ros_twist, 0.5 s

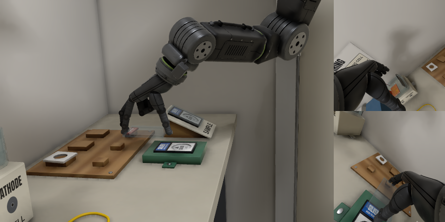R 462 -9 905, 2 0 -100, 100 0 2, 81, tips 12 -7 104, 20 86 105, 5 86 105, -9 35 47, -18 35 43. L 510 253 1190, 0 0 -100, -100 0 0, 81, tips 13 10 103, 18 -89 104, 3 -90 105, -11 -90 102, -24 -88 86. Camera 223 690 1123, 26 -94 -24, -97 -25 -6

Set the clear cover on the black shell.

right_twist: {linear: {x: -0.086, y: 0.003, z: -0.031}, angular: {x: 0.00, y: 0.00, z: 0.01}}
right_gripper: {position: 0.066}
right_thumb: {thumb_x: 0.000, thumb_y: 0.000, thumb_z: 0.000}
right_index: {index_x: 0.000, index_y: 0.000, index_z: 0.000}
right_middle: {middle_x: 0.000, middle_y: 0.000, middle_z: 0.000}
right_ring: {ring_x: 0.000, ring_y: 0.000, ring_z: 0.000}
right_little: {little_x: 0.000, little_y: 0.000, little_z: 0.000}
left_twist: {linear: {x: 0.000, y: 0.000, z: 0.000}, angular: {x: 0.00, y: 0.00, z: 0.00}}
left_gripper: {position: 0.081}
left_thumb: {thumb_x: 0.000, thumb_y: 0.000, thumb_z: 0.000}
left_index: {index_x: 0.000, index_y: 0.000, index_z: 0.000}
left_middle: {middle_x: 0.000, middle_y: 0.000, middle_z: 0.000}
left_ring: {ring_x: 0.000, ring_y: 0.000, ring_z: 0.000}
left_little: {little_x: 0.000, little_y: 0.000, little_z: 0.000}
